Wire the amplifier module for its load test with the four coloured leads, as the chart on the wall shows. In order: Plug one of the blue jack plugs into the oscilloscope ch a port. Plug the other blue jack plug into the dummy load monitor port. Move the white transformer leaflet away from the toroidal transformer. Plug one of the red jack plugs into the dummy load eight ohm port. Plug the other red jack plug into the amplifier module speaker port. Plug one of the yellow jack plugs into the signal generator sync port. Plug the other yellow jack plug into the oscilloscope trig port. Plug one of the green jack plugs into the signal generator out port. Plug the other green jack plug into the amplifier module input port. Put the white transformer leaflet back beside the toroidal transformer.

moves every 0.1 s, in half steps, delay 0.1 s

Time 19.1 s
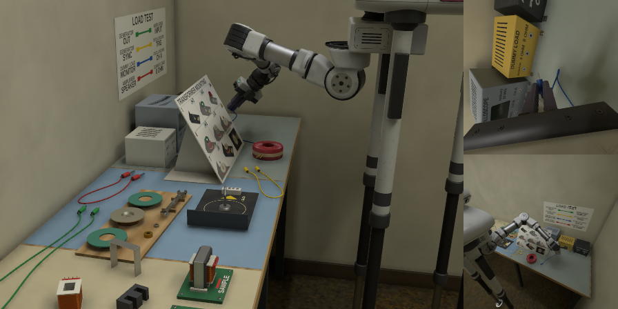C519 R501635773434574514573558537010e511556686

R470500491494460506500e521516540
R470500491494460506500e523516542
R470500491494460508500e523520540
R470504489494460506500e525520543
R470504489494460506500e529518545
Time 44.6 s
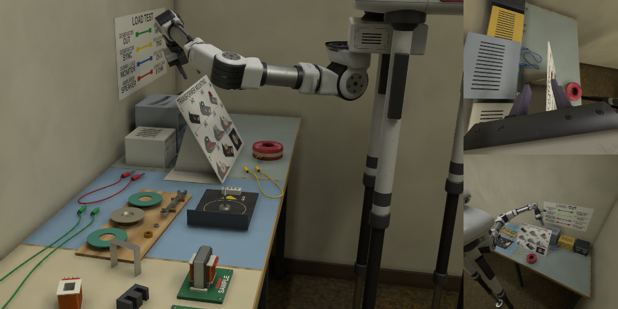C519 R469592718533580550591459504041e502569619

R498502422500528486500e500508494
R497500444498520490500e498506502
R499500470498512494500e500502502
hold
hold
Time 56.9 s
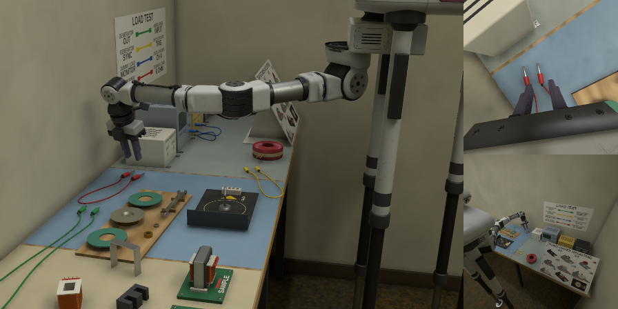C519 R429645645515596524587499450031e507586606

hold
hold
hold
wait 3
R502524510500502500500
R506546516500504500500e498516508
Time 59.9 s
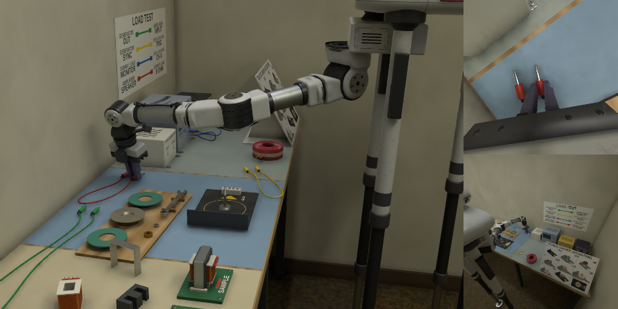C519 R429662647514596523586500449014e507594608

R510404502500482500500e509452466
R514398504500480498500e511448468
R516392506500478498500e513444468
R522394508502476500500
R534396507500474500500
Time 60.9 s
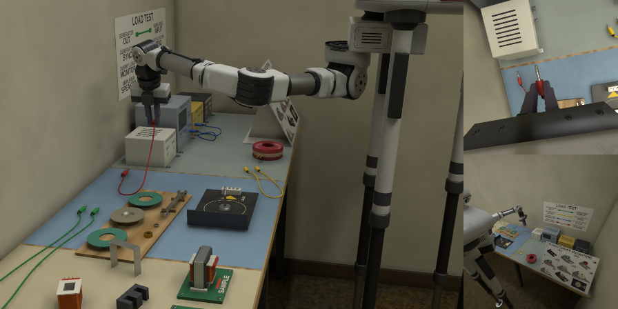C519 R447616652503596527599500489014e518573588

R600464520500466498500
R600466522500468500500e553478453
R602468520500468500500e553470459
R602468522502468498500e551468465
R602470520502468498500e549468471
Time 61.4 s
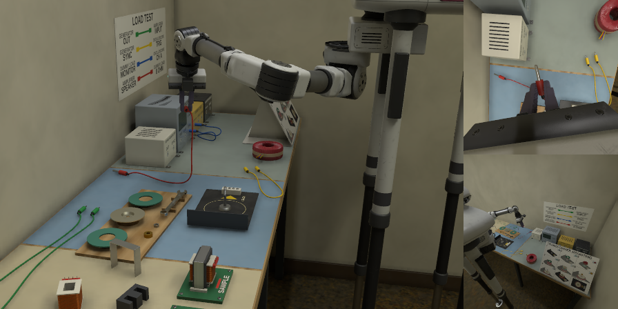C519 R471607657495596526598501518014e531566575

R598468520502468498500e546462477
R588472518500472498500e540464481
R572478515500476498500e530470489
R542488509e518484492
hold
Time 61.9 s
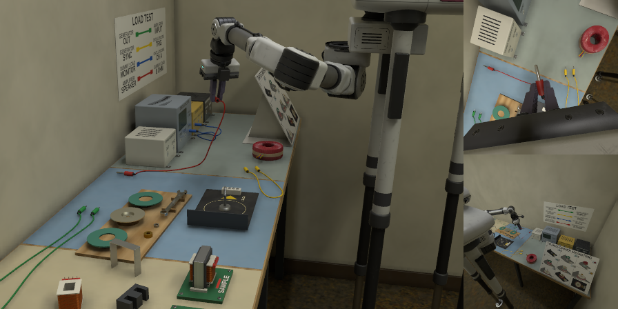C519 R493600661489596524591500542014e542558570

R500500502502500500500
R498500502
R500500502500500500500
hold
R500500500
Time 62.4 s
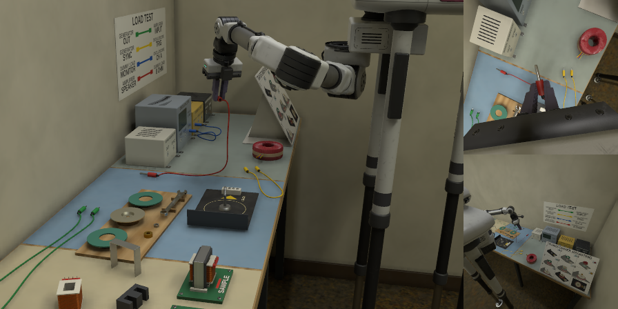C519 R493599662489596525591500542014e543557569

hold
hold
hold
B499497501
B498491503
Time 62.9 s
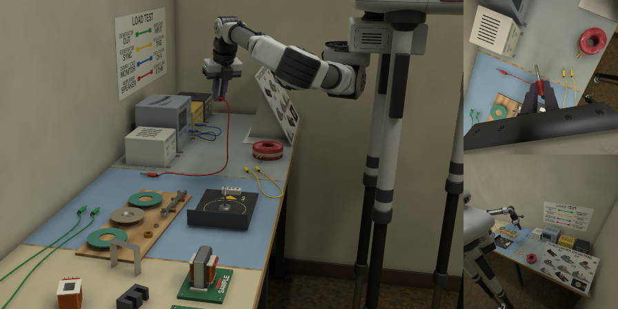C519 R493599662489596525591500542014e543557569

B496482506
B495475508
B494468510
B493463512
B493459514
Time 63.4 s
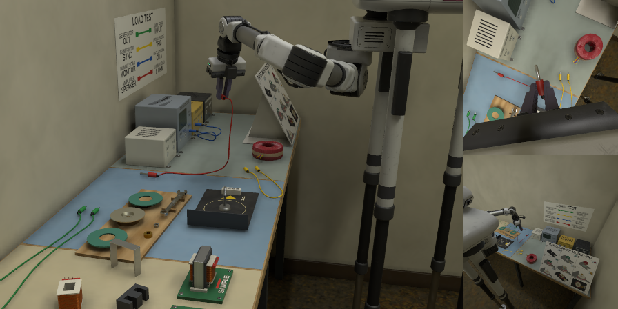C519 R497599669488596525589500545014e550557579

B492458514
B492458514
B492459513
B493461513
B494465512
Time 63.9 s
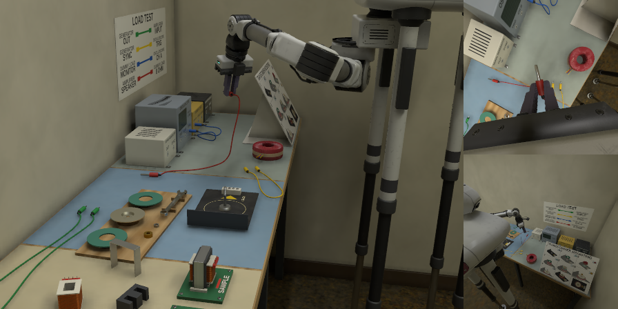C519 R502599681487596524587500549014e558557591

B495470510
B496477507
B497485505
B498493503
hold
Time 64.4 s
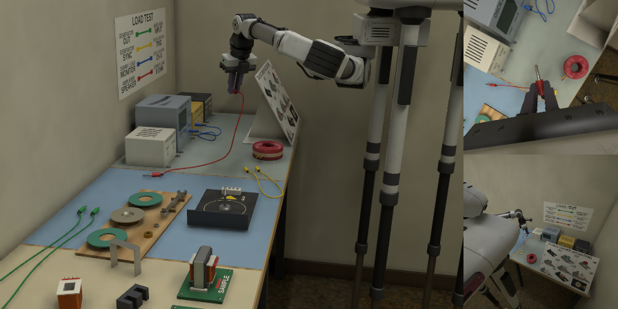C519 R505599689486596523586500551014e564557602

hold
hold
hold
R497500536500492500500
R495502574500486500500
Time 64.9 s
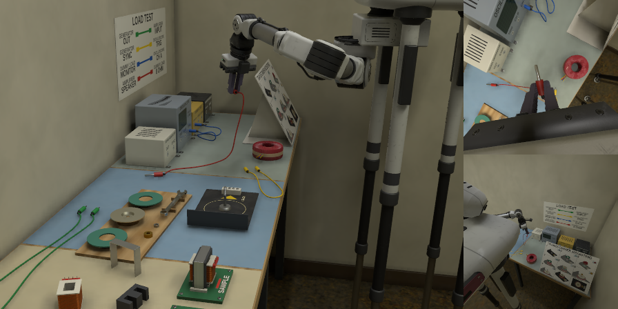C519 R505599689486596524586500551014e564557602

R492504606500480500500e423452560
R490506616500478500500e419446574
R488506618500476500500e408468584
R486510618500476500500e402494590
R482516618502474500500e406502596
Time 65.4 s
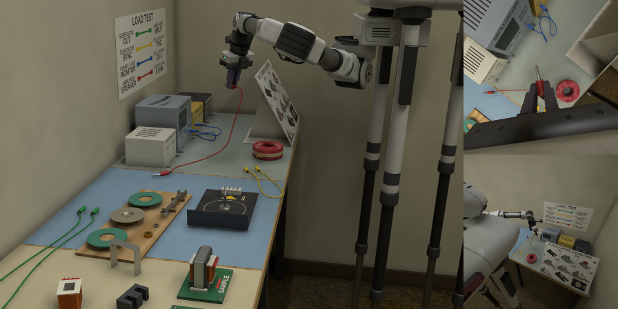C519 R503601715483597520575500566014e546548617

R478520618502474500500e408516604
R474526616500476502500e418518608
R472532613500476500500e430514613
R468534609500476500500e446500615
R468534609502476500500e454504617
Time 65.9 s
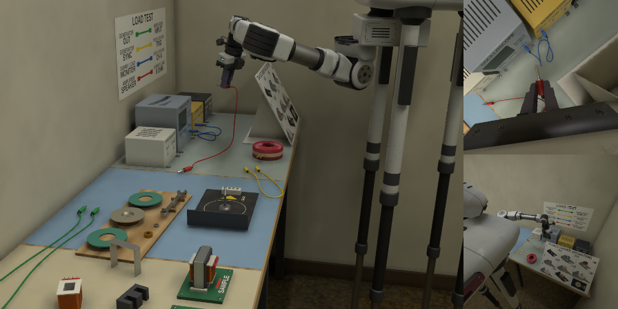C519 R496607744479597515559500581014e524550643

R470538609502476502500e462510615
R472542607502476502500e468518617
R476548608500476500500e476522618
R480550606500476500500e482528618
R486556604500474500500e490534618
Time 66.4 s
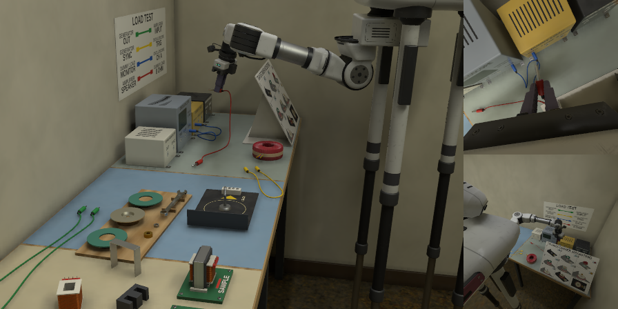C519 R489618771477597510541500591014e515553673

R488560602502476500500e498536614
R492562598502476502500
R494558592502478502500
R496548576500482500500
R497536554500486500500
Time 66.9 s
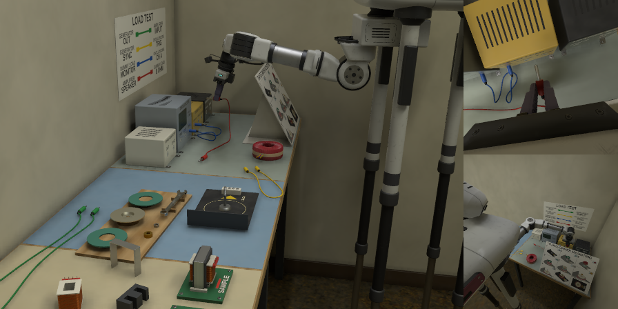C519 R487632796474596505522501598014e514563702

R495520526
R498506508
hold
hold
hold
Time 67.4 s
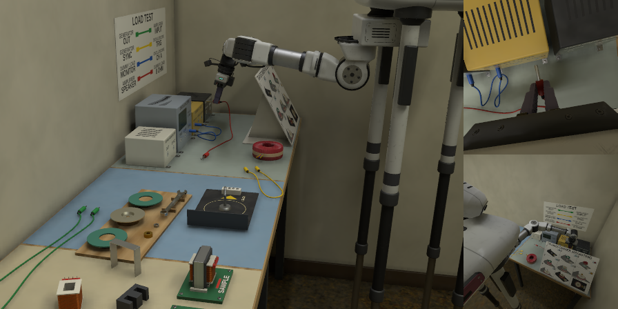C519 R487636801474596504517501599014e516567710

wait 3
R496526498e498510500
R494550498e498522502
R492568496e498528502
R492564498
R492556498
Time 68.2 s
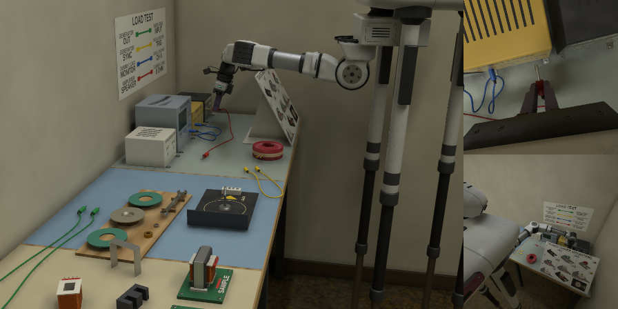C519 R486647800474596504517501599014e516572711

R494546498
R496528498
hold
hold
hold
hold
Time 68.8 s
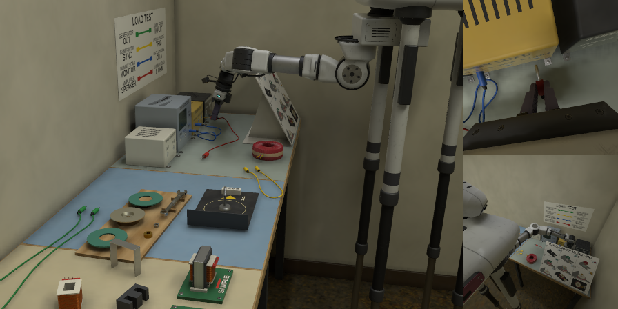C519 R485653800474596504517501598014e515576711

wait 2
R496500506
R490502512
R486502512
R486500508
R486500504
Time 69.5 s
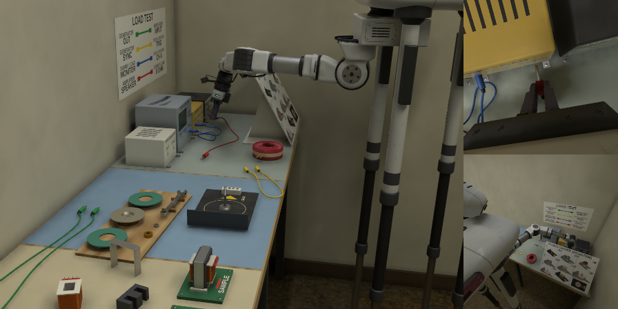C519 R483654801474596504517501598014e516577713

R488500504
hold
hold
hold
R490500502
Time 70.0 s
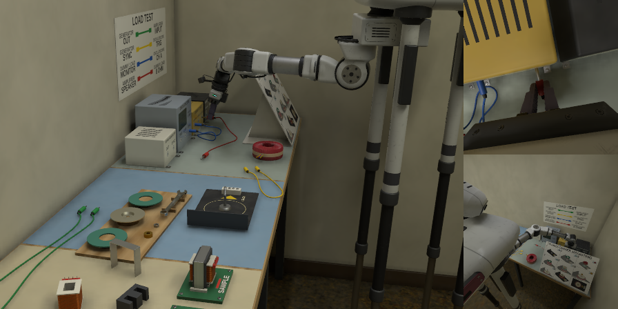C519 R481654802474596504517501599014e517577714

R480500504
R474500505
R470500507e504502512
R470500507e506500514
R466500507
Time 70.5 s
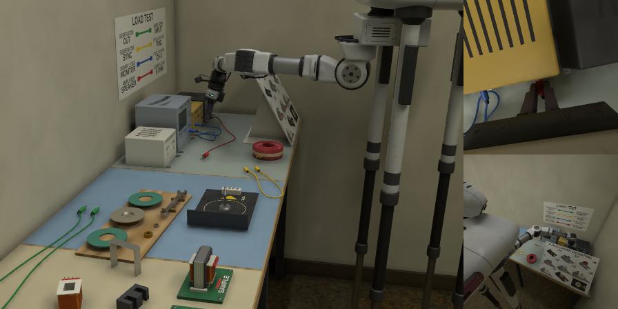C519 R477654802475597503517501599014e517578716

R470500507
hold
R488502504
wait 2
R496502502
R504502500
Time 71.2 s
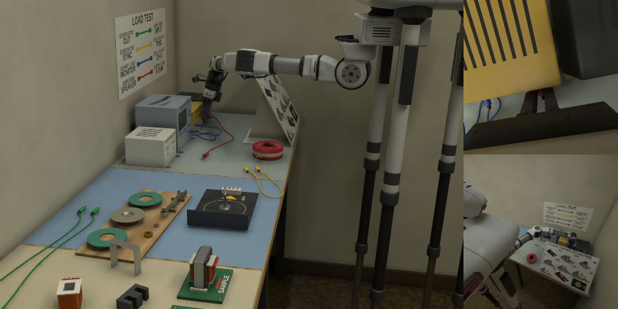C519 R475653803475597503517502599014e518579718

R506502500
hold
hold
R502500500
R500500502500500498517
hold
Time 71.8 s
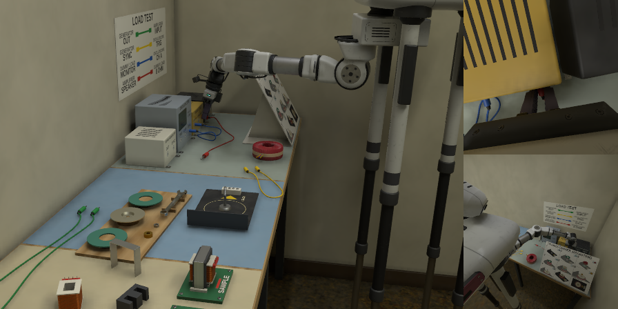C519 R475654803473596504517501598014e517578717

hold
hold
hold
hold
hold
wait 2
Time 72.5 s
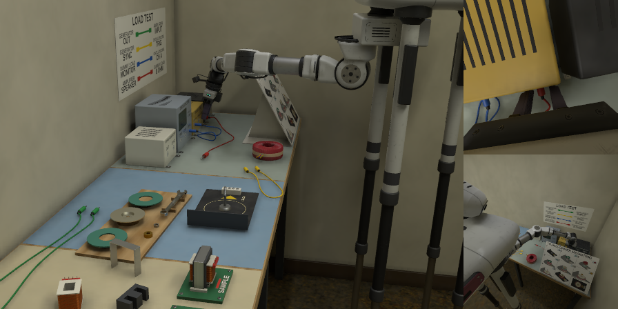C519 R475654803474597504517501598031e518579717

R506474484500494500500
R515452466500486500500
R515450436502474502500e479452434
R514474414502466502500e478462424
R508492400500460500500e482468420
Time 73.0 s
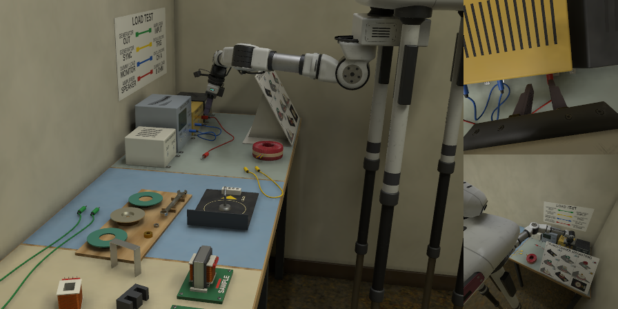C519 R477646795473596502505500600031e515573710

R506496400500458500500
R506500400500458500500
R506500400498458500500e491484430
R506502400498458500500e495482432
R506504400498460500500e499480430
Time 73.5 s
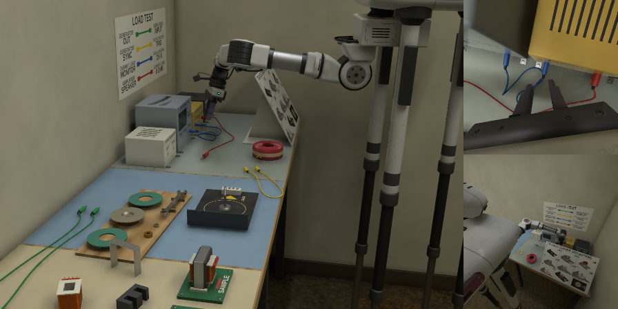C519 R479645770473596492470500595031e512567690

R506506400498460500500e501488430
R504504402498458500500e503490432
R506504402500458500500e505490432
R506506402498458500500e509488430
R506508402498460500500e511490434
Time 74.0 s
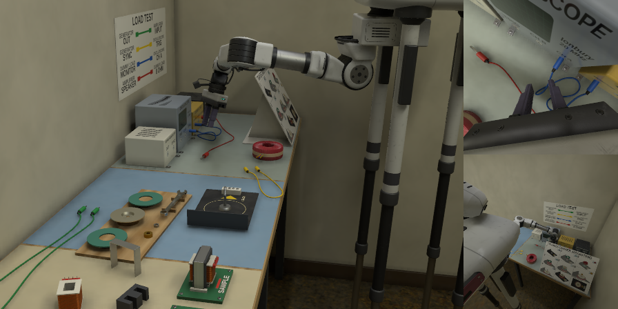C519 R481646745477596482438500579031e512564673

R504508404498460500500e513492436
R504508402498460500500e515494434
R506508402498458500500e517496436
R506508404498460500500e519496438
R506508412498462500500e521494442
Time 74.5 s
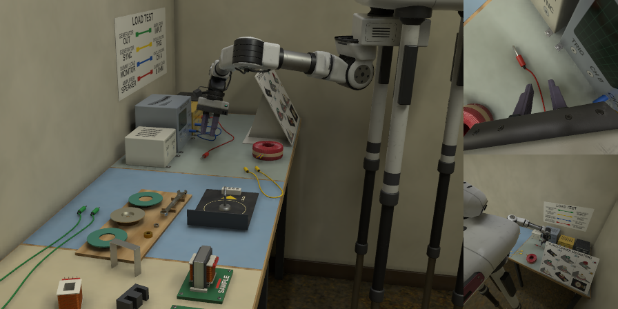C519 R482648721484595474415500552031e516562656

R503506430498470500500
R503504450498478500500
R501502472500488500500
hold
hold
